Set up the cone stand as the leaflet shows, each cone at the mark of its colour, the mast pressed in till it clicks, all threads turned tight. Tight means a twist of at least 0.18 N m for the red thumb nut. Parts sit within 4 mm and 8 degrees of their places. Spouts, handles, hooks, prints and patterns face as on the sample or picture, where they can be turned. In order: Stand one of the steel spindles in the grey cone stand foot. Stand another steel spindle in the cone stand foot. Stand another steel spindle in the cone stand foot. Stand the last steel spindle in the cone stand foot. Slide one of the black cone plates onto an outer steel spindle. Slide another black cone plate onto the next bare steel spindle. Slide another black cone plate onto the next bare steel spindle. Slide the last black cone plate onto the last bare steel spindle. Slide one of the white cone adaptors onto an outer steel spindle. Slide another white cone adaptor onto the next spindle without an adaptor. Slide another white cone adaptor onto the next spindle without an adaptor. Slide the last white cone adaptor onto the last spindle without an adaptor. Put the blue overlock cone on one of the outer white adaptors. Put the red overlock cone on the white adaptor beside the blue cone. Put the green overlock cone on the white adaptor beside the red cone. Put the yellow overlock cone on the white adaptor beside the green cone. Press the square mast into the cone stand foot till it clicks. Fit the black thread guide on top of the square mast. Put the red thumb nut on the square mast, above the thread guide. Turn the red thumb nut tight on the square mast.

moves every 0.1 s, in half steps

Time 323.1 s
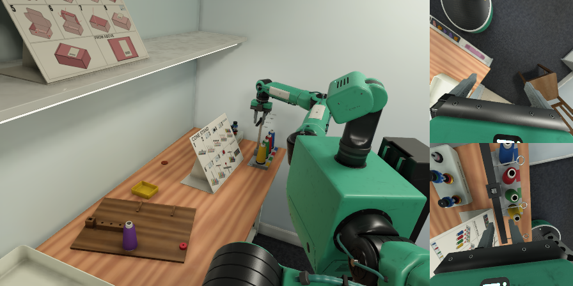C526 R575659656500600500592500462033e629602580 L512615299500600500508500400110e602568277

hold
R504494499
R501480497
R499466492
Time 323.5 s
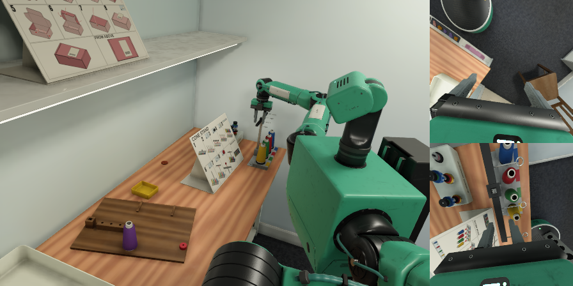C526 R575657656500600499592500462034e629602580 L512615299500600500508500400110e602568277

R488454468
R475452441
R464466417500492500500e533490481
R457486401500484500500e534500483
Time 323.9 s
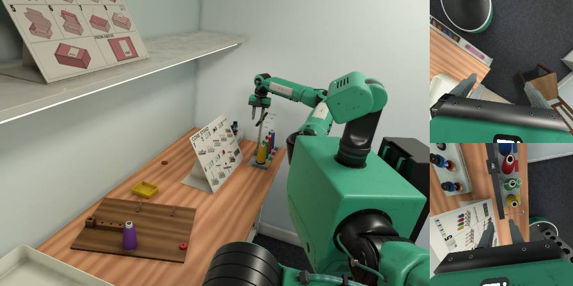C526 R569649643500600500594500465034e633598577 L512615299500600500508500400110e602568277

R453502396498478501500
R453512396498476501500
R453518396498476501500
R453522396498476501503e514506492
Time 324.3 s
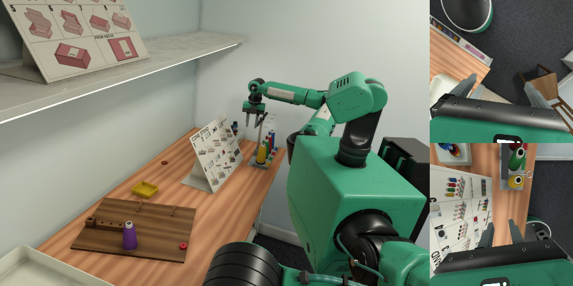C526 R561651624500600500598500479034e639597574 L512615299500600500508500400110e602568277

R454524398499476503500e507510497
R454526398498476501500e501510502
R455524400498476501500e492510507
R452526398498474501500e483506511
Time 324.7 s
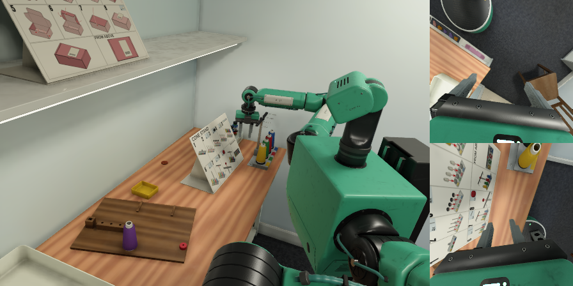C526 R549657600500600500600500498037e639599574 L512615299500600500508500400110e602568277

R454526398498476501500e477504513
R454526398498476501500e472508517
R455522400500476500500e467510521
R455524400500476500500e458510525
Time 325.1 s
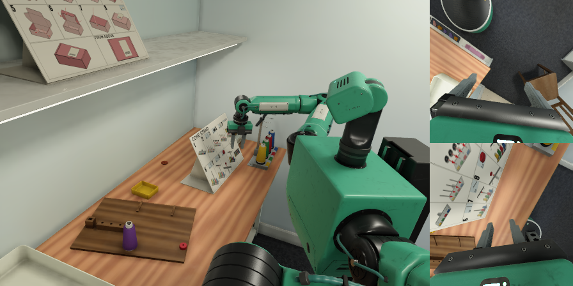C526 R539663579500600500599499516037e633600578 L512615299500600500508500400110e602568277

R455524400498476501500e448510527
R455524401498476501500e438512528
R455524400498476501500e428516530
R455524400498476501500
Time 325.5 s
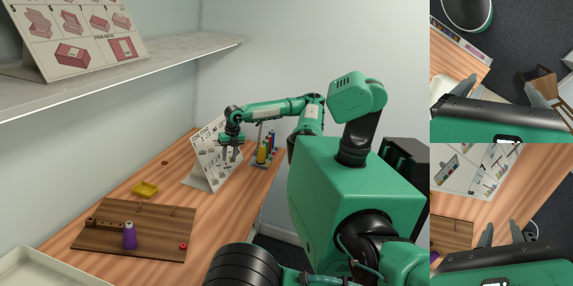C526 R529668558500600500594500534037e620603584 L512615299500600500508500400110e602568277

R457524399498476501500
R457524401501476502503
R455524400501476502500
R455524400498476501500
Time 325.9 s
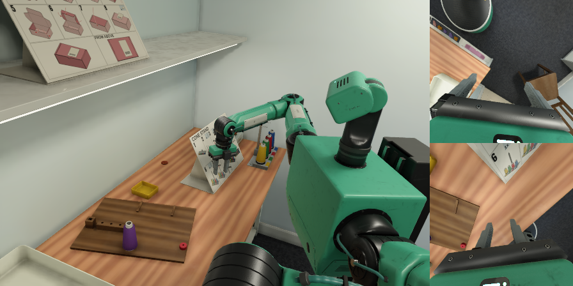C526 R519673537500600500587500550040e598607589 L512615299500600500508500400110e602568277

R455524400498476501500
R457524399500476500500
R455524400500478500500
R455524400498478501500
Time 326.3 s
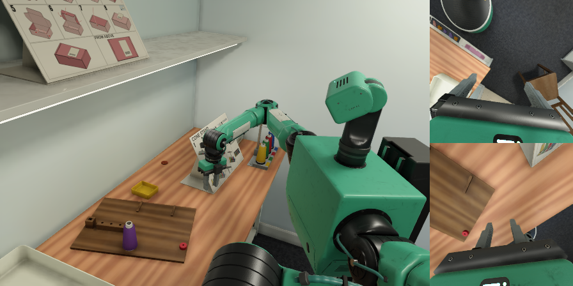C526 R509679515501600500577499564040e570616588 L512615299500600500508500400110e602568277

R455524401498476501500
R455524401500476500500e374542457
R455528400500476500500e377540447
R455530401501476502500e383538436
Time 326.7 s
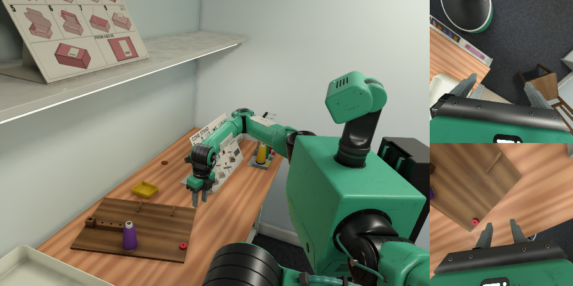C526 R500684497501600500566499575040e544626579 L512615298500600500508500400110e603568277

R459536406499476503500e399540432
R462538412498478501503e412538433
R467542425498486501500e428534436
R471544436
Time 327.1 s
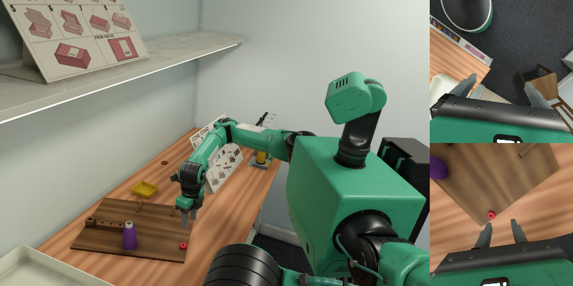C526 R491694477500600500554500584043e524634565 L512616298500600500508500400110e603568277

R479552450
R484556465
R492548479
R498536494
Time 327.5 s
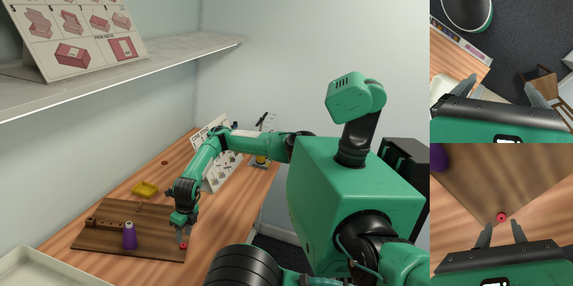C526 R488704470500600500554500584043e518640557 L512616298500600500508500400110e603568277

R500518500
R503506501500498500500
R503500501
hold
hold
